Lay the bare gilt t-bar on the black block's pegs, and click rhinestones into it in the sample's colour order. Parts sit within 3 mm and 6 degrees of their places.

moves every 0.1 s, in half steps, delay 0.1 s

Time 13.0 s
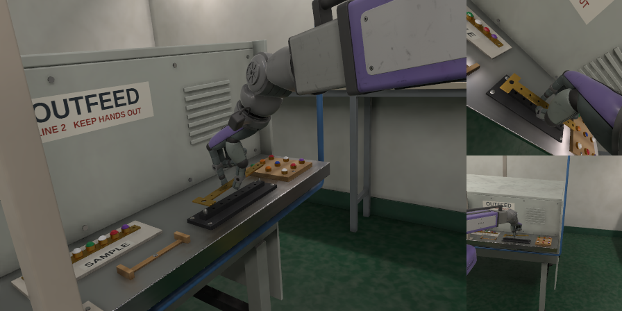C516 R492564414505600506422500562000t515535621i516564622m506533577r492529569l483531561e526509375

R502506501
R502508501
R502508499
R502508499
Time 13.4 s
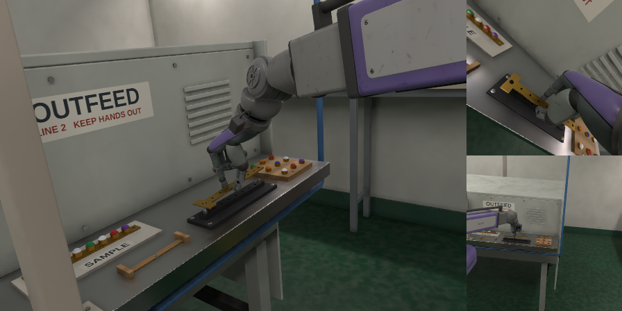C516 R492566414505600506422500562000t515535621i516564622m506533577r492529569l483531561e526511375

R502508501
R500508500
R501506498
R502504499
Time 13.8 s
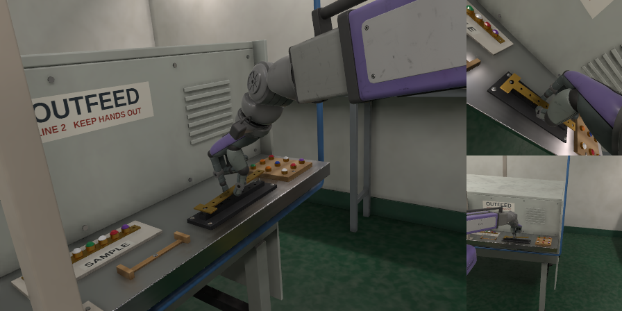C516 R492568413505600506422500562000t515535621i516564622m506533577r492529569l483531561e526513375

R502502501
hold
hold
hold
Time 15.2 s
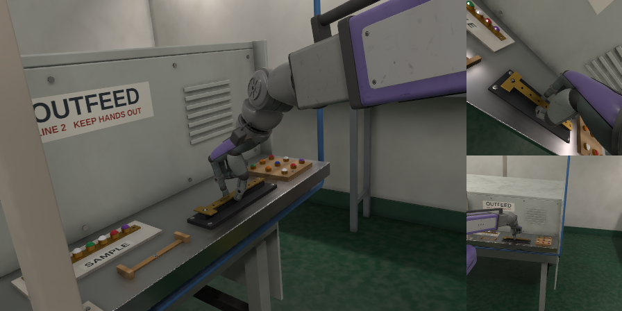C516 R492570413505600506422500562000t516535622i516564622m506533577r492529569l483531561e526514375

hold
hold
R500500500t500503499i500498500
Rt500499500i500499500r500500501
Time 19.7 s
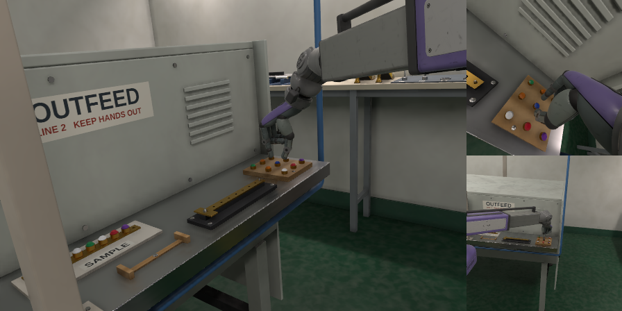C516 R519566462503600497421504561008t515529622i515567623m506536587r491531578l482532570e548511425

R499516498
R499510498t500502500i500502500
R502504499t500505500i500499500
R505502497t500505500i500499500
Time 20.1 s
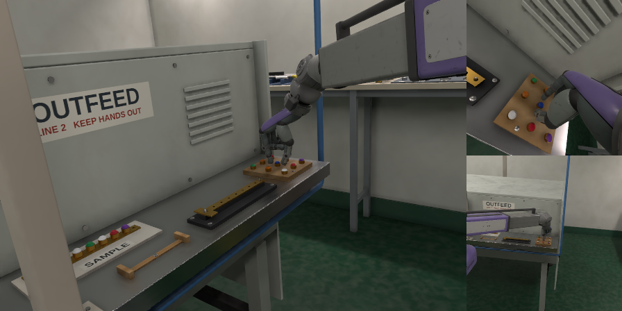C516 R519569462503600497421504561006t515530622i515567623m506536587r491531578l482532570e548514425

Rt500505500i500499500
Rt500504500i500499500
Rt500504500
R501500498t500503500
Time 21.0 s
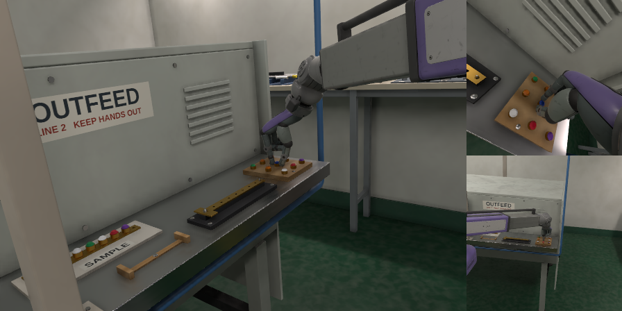C516 R520570461503600497421504561000t515537622i515566623m506536587r491531578l482532570e548514425

R501500498t500503499i500499500
Rm500499497r500499497l501500499
Rl501500499
hold
hold
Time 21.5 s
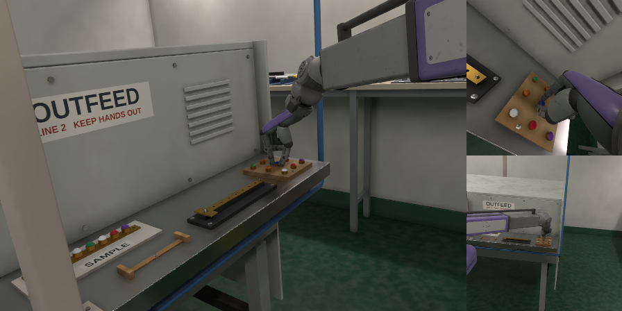C516 R520570461503600497421504561000t515538622i515566623m506535584r492530576l482532568e548515424

R500492500
R501486498
R499478496
R496472491
R483472472
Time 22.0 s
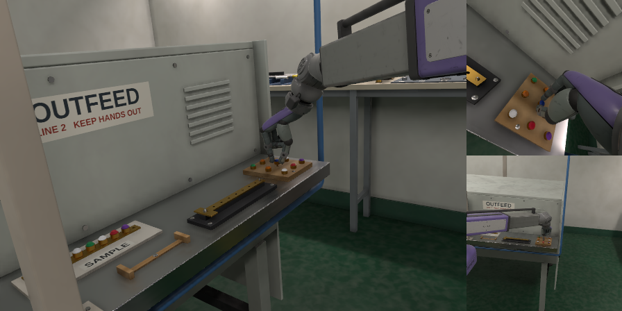C516 R520568461503600497421504561000t515538622i515566623m506535584r492530576l482532568e548513424

R469478448
R458486426
R451494414
R446498411
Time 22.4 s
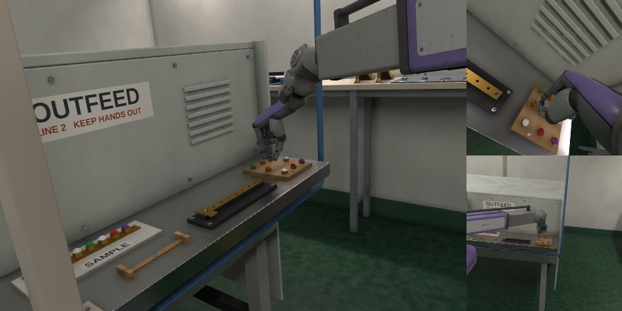C516 R512563449503600497421504561000t515538622i515566623m506535584r492530576l482532568e541509410

R444500410
R442500408
R444498408
R444498408
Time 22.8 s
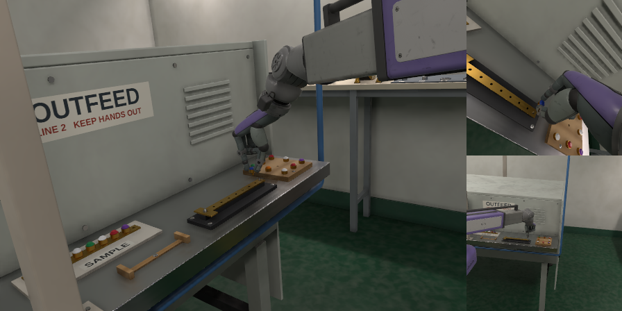C516 R500563430504600498421504561000t515538622i515566623m506535584r492530576l482532568e532508392

R446498411
R452498418
R457498428
R466498443
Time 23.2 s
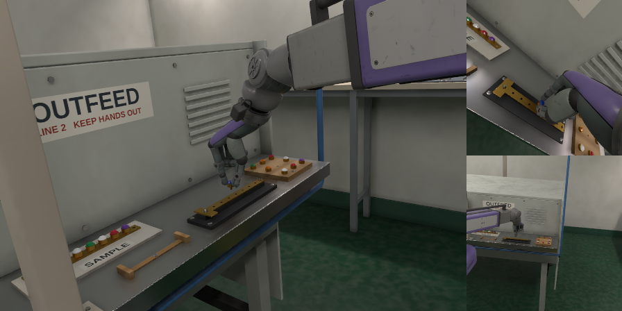C516 R491563414504600498421504561000t515538622i515566623m506535584r492530576l482532568e525508379

R475498456
R483498471
R488498482
hold
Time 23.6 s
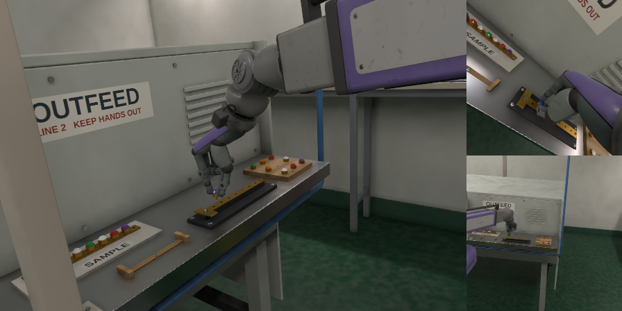C516 R484563404504600497421504561000t515538622i515566623m506535584r492530576l482532568e521508370

R501500498
hold
hold
hold
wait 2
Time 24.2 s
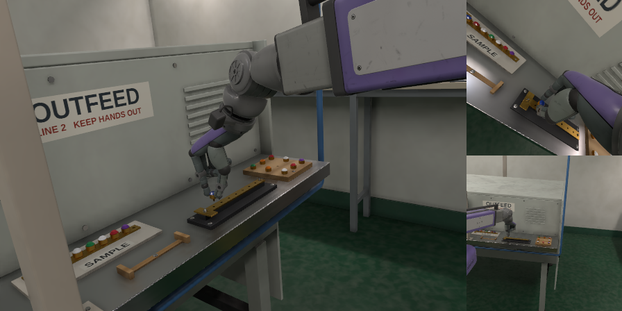C516 R484563403503600497421504561000t515538622i515566623m506535584r492530576l482532568e520508370

hold
hold
hold
R502498501
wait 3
R501504496
R500506494
R499508496
R501506498
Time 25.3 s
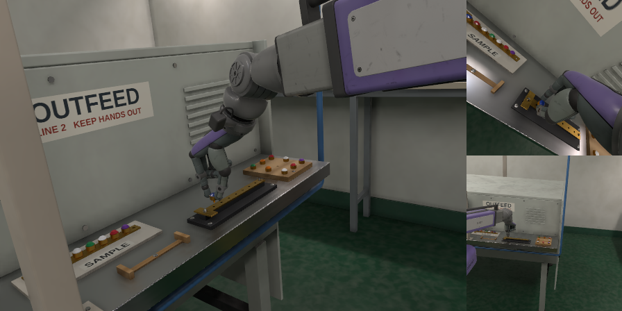C516 R484564402503600497421504561000t515538622i515566623m506535584r492530576l482532568e521509369

R500506500
R500506500
R500506500
R502506499
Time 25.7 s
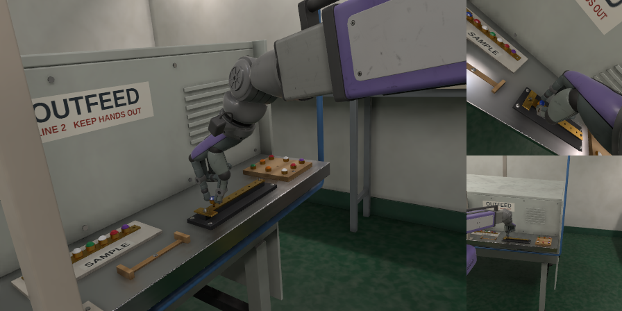C516 R484566402503600497421504561000t515538622i515566623m506535584r492530576l482532568e520510369

hold
hold
hold
R500500500t500501500
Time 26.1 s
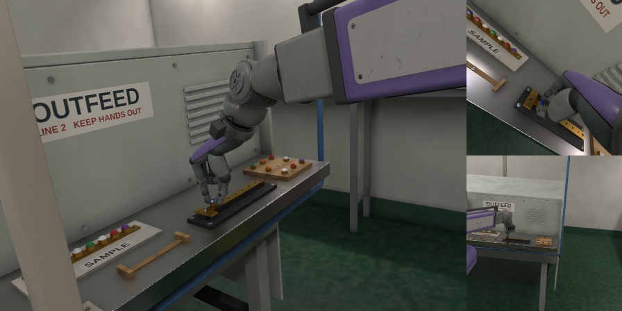C516 R484567402503600497421504561000t515538622i515566623m506535584r492530576l482532568e520511369

Rt500501500i500501500r500499500
Rt500499500r500499500
Ri500501500r500501500
Rt500498500i500501500r500501500
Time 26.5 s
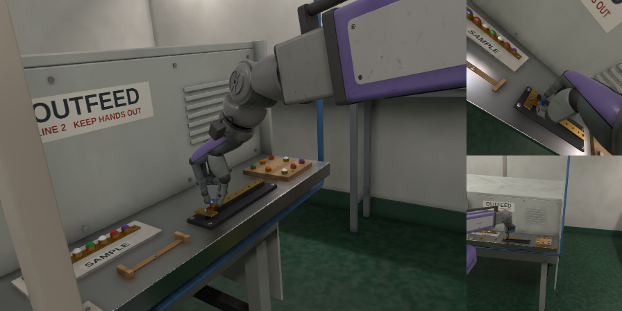C516 R484567402503600497421504561000t515538622i515566623m506535584r492530576l482532568e520511369

Rt500496500i500503500m500500501l500500501
R502494501t500492500m500501502r500500501l500500502
R502488499i500501500m500501502
R505484497t500495500i500499500m500501502l500501502
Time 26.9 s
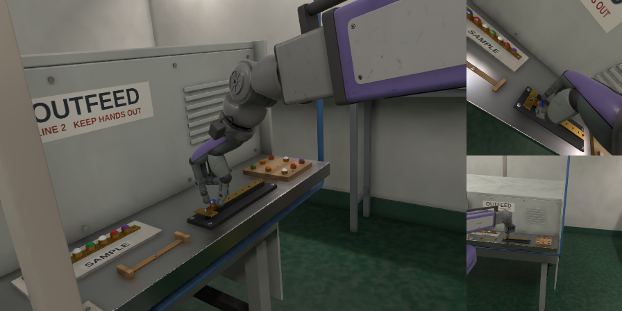C516 R484566402503600497421504561005t515532622i515569623m506536585r492531577l482532569e520510369

R510484494i500498500
R515488492i500498500
R517494490
R512500493
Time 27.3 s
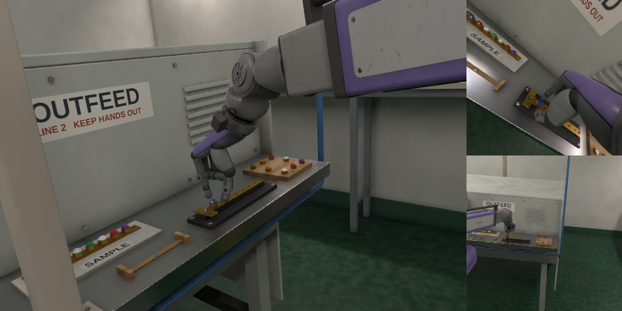C516 R485564401503600497421504561008t515529622i515567623m506536586r492531578l482532570e522508368

R505506497
R500512500
R500518500
R500520500
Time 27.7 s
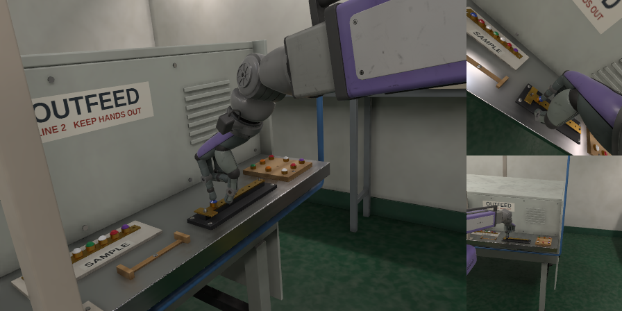C516 R487565401503600497421504561008t515529622i515567623m506536587r492531578l482532570e523509367

R500524500i500499500
R502524501
hold
hold
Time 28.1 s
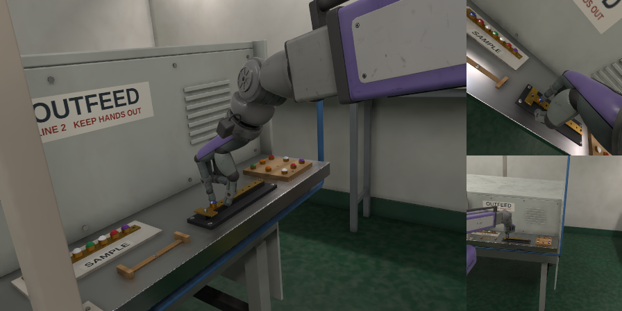C516 R486566401502600499421502561007t515529622i515566623m506536587r492531578l482532570e523511367

R502514499
R502506499
R502500499
R504492499
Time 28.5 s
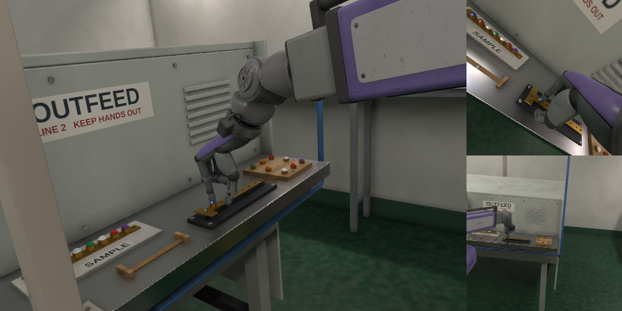C516 R486565401502600498421503561008t515529622i515567623m506536587r492531578l482532570e523510367

R505488504
R508488508
R514492516
R522496527
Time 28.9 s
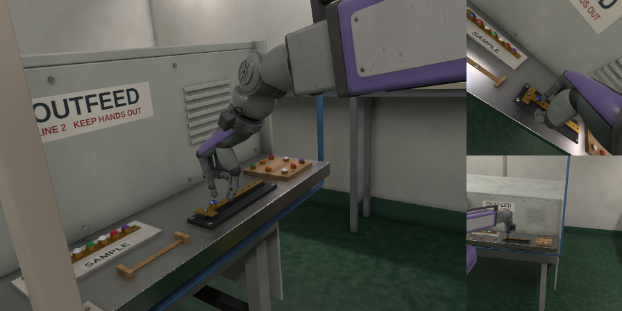C516 R488563402503600497421504561007t515529622i515566623m506536587r492531578l482532570e524508369

R532500542
R543502555
R554502567
R562502577
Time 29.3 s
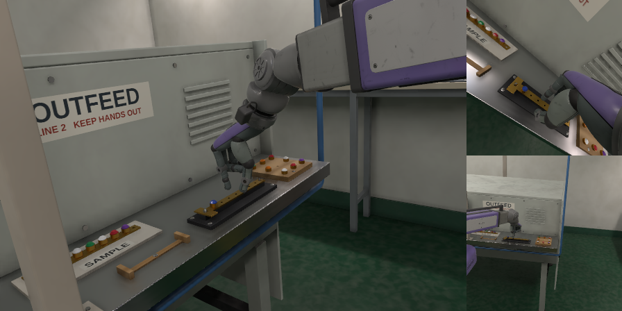C516 R497564413503600497421504561007t515529622i515566623m506536587r492531578l482532570e531509379

R565502582
R565502582
R564502584
R563502581
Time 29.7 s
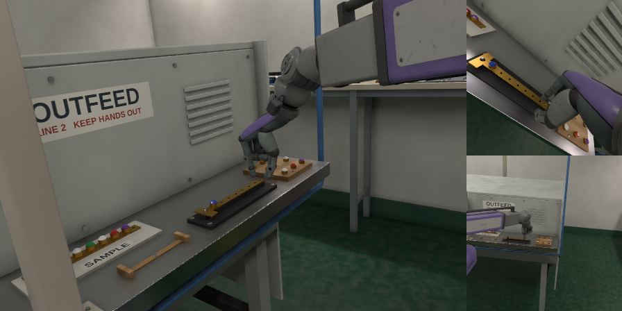C516 R510565431503600497421504561007t515529622i515566623m506536587r492531578l482532570e541509395

R561502579
R558502576
R551502566
R543500555
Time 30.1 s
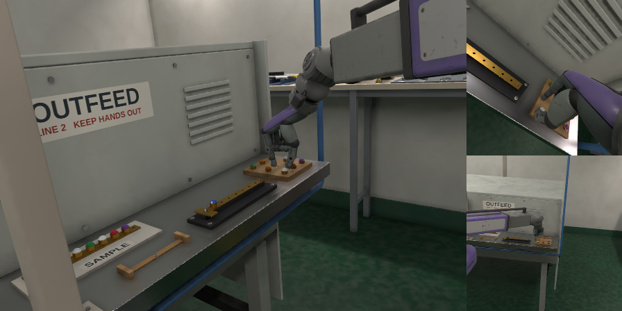C516 R522565447503600497421504561007t515529622i515566623m506536587r492531578l482532570e551510410

R534500542
R525504530
R518510519
R509514511
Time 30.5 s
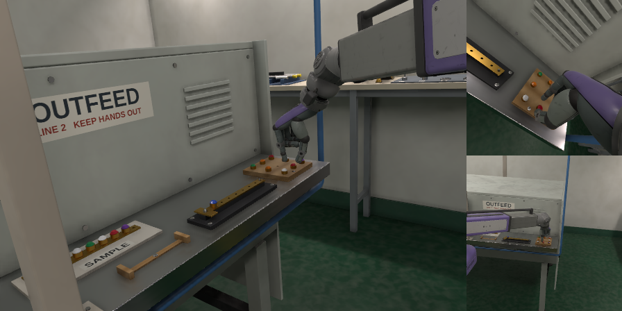C516 R528567455503600497421504561007t515529622i515566623m506536587r492531578l482532570e555512417

R503514503
R500512500
R501506498
hold
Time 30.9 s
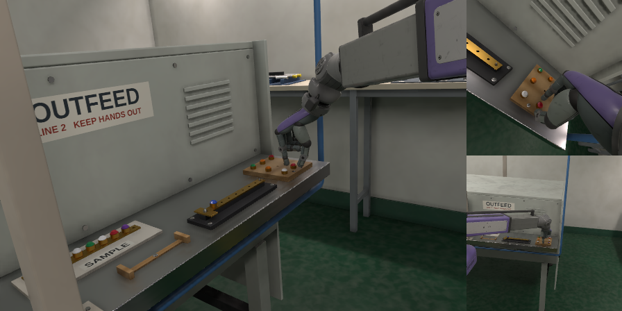C516 R528569455503600497421504561007t515529622i515566623m506536587r492531578l482532570e556514418

hold
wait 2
R503500497t500502500i500498500
R504502495t500505500i501495499
R503500497i501495499
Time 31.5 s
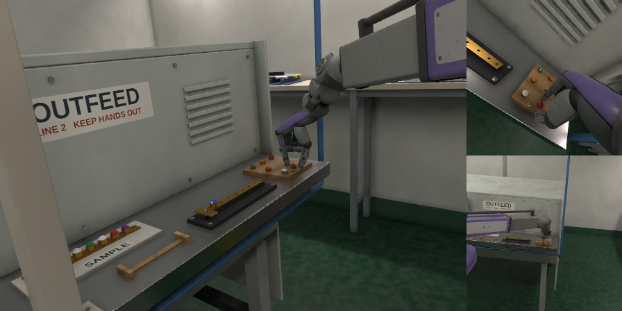C516 R529570455503600497421504561006t515530622i515565623m506536587r492531578l482532570e556514418

Rt500505500i500498500
Rt500504500i499506501
R501500498t500504500
Rt500504500
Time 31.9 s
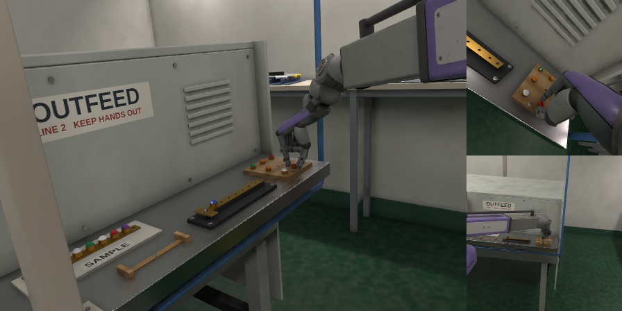C516 R529570455503600497421504561001t515536622i515567623m506536587r492531578l482532570e556514418

Rt500504500i500502500
Rt500504500
Rt500501499i501496500m500500499
R500500500i500496500m500499498r500500498l501500499
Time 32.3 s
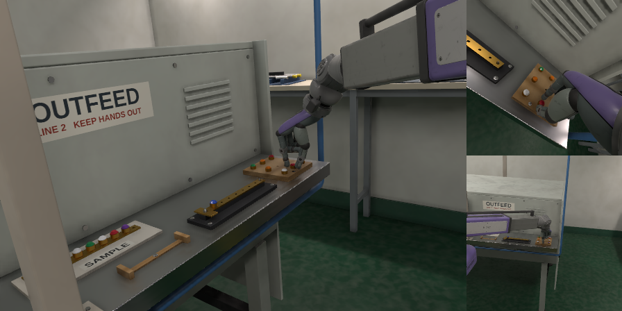C516 R529570455503600497421504561000t515538623i515569623m506537587r492531578l482532570e556514418

hold
Rt500502500i500498500m500499498r500500497l501500498
hold
Rt500502499
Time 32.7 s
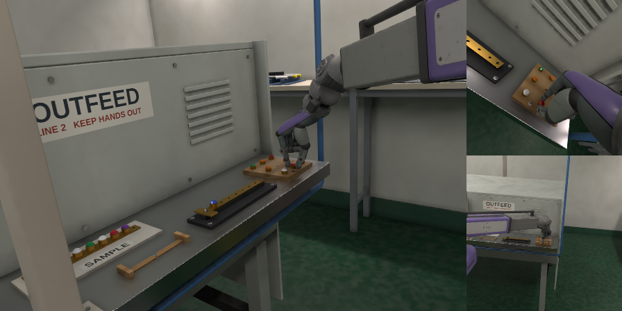C516 R529570455503600497421504561000t515538622i515565623m506536584r492531576l482532568e556514418

hold
R501500498m500499499
hold
hold
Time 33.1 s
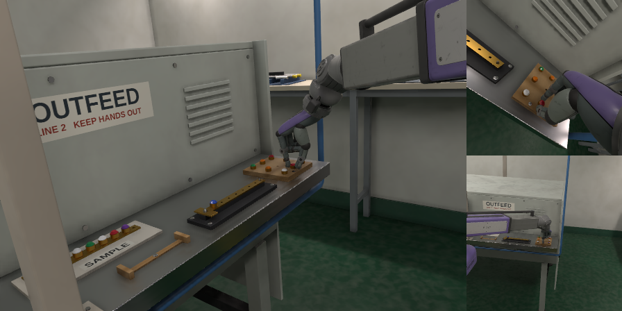C516 R529570455503600497421504561000t515538622i515565623m506535584r492531575l482532568e556514418

hold
R501492498
R501486498
R497476495
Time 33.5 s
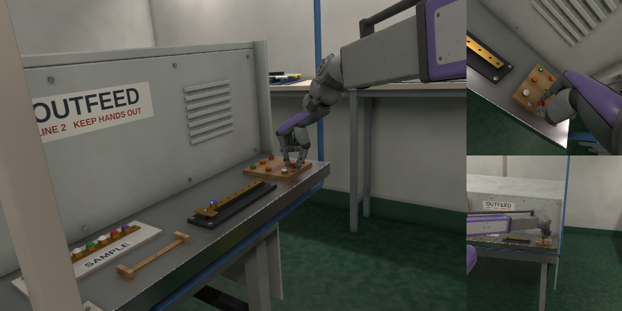C516 R529569455503600497421504561000t515538622i515565623m506535583r492531575l482532568e556513417

R491470489
R475472470
R456480449
R438488429
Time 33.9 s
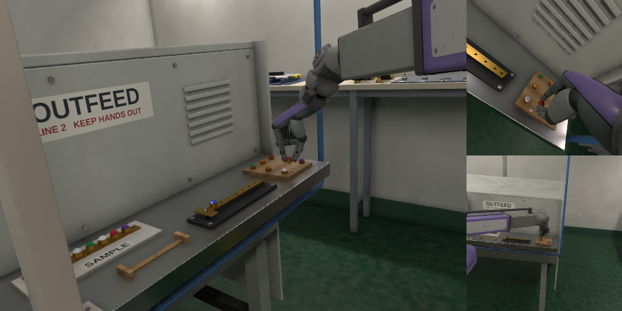C516 R524564449503600497421504561000t515538622i515565623m506535583r492531575l482532568e552509412

R429494418
R426498414
R426500414
R426500415
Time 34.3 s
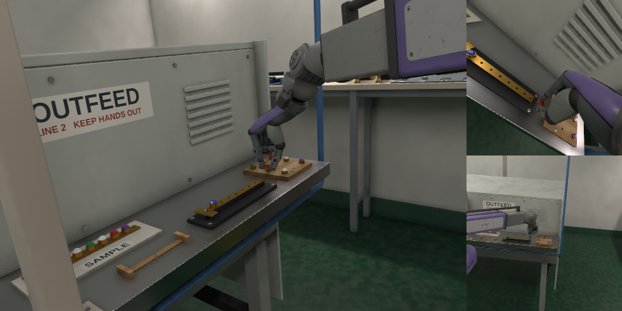C516 R510563433504600498421504561000t515538622i515565623m506535583r492531575l482532568e542508399

R427498418
R432498421
R440498430
R451498443
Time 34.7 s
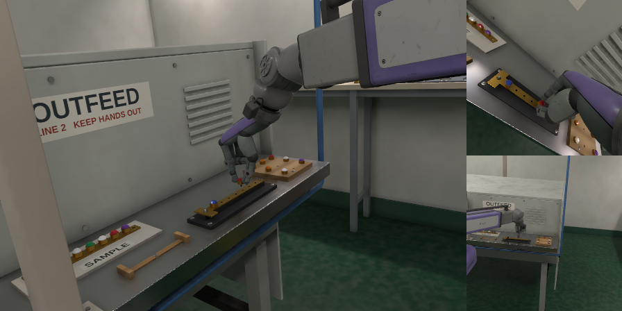C516 R495563416504600498421504561000t515538622i515565623m506535583r492531575l482532568e530508383

R462498457
R475498470
R486498482
hold
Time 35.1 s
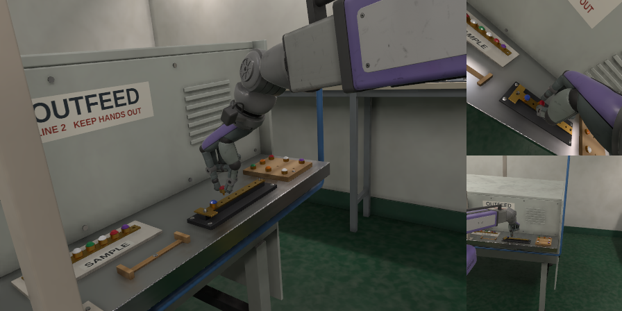C516 R488563408504600498421504561000t515538622i515565623m506535583r492531575l482532568e524508374

R499500498
hold
hold
R502498501500502500500t500502500
hold
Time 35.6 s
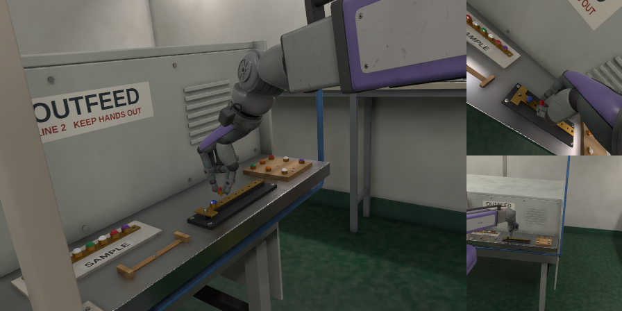C516 R487563408503600497421504561000t515538622i515565623m506535583r492531575l482532568e523508374

hold
hold
R501504496502500501500
R500508494
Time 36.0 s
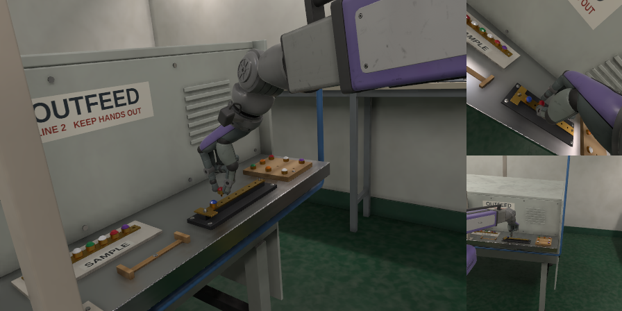C516 R487563408503600497422504562000t515538622i515565623m506535583r492531575l482532568e523508373

R499508496
R501508498
R500506500
R500506500
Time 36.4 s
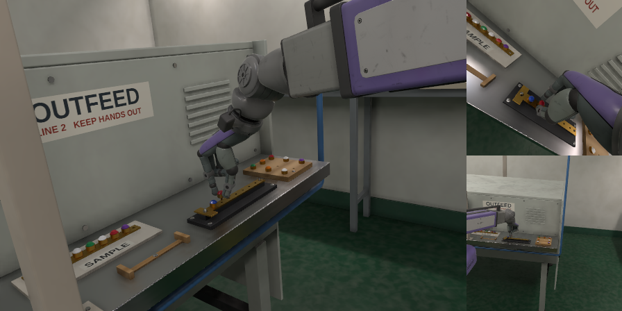C516 R487566407503600498422504562000t515538622i515565623m506535583r492531575l482532568e523510373

R502506501
R502506499
hold
hold
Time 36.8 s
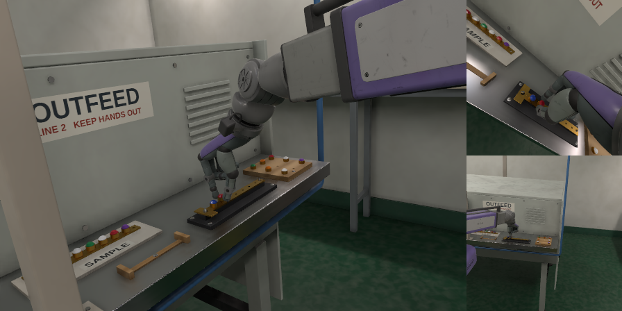C516 R487567407503600498422504562000t515538622i515565623m506535583r492531575l482532568e523511372

Rt500503499
hold
Rt500502499
R500500500t500501500i500499500
Rt500499500i500501500r500500501
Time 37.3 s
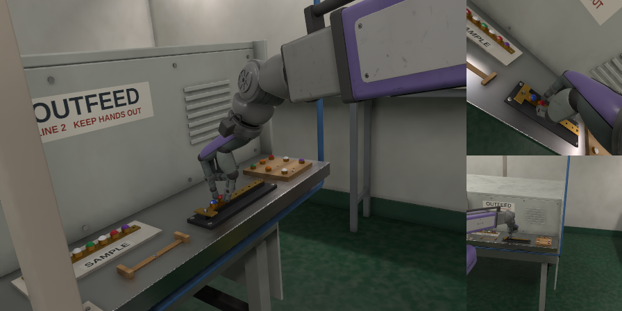C516 R487567407503600498422504562000t515538622i515565623m506535583r492531575l482532568e523511373

R502500501r500500499
Rt500499500i500502500r500500499
Rt500498500r500500499
Rt500496500i500503500r500500501
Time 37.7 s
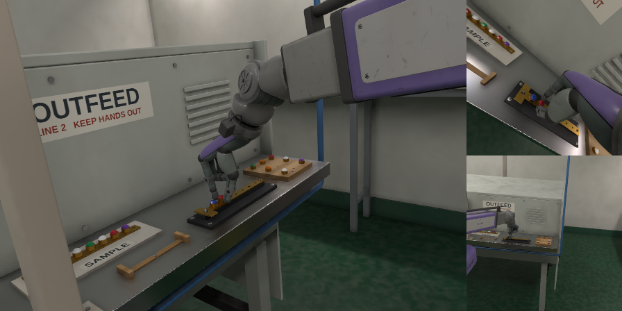C516 R487567407503600498422504562000t515537622i515567623m506535583r492531575l482532568e523511373

R500494500t500492500m500501502l500500502
R501488498i500501500m500501503r500500502
R505482495i500499500
R510482494i500498500r499500501l500500502
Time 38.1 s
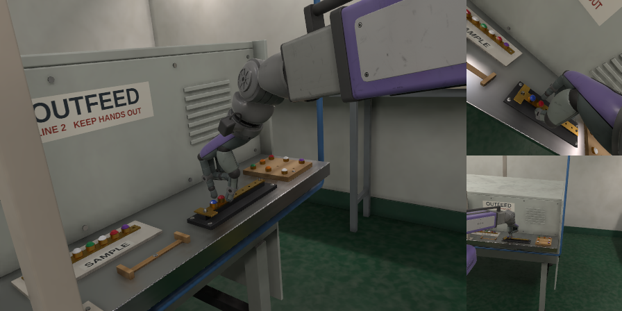C516 R487566407503600498422504562008t515529622i515569623m506536586r492531577l482532569e523510372

R515488492500498500500
R517494490m500501501
R512500493
R505506497498500499500
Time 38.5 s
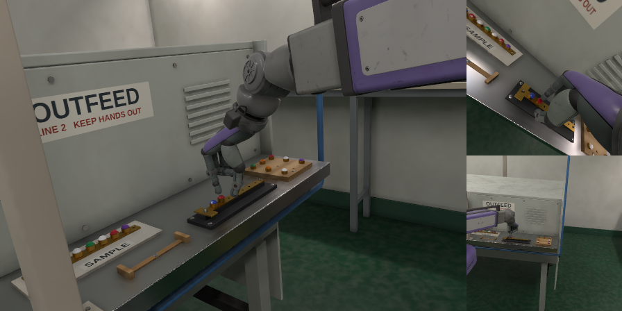C516 R490564405503600498421504561008t515529622i515567623m506536587r491531578l482532570e526509371

R501512498
R500516500
R500520500i500499500
R500524500
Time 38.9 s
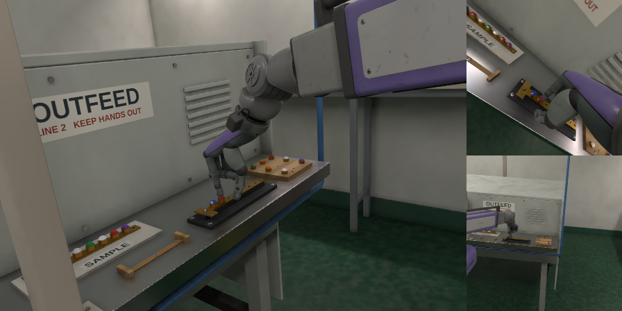C516 R490565405503600498421504561008t515529622i515568623m506537587r491531578l482532570e526510371

R501524498i500499500
Ri500499500
hold
hold
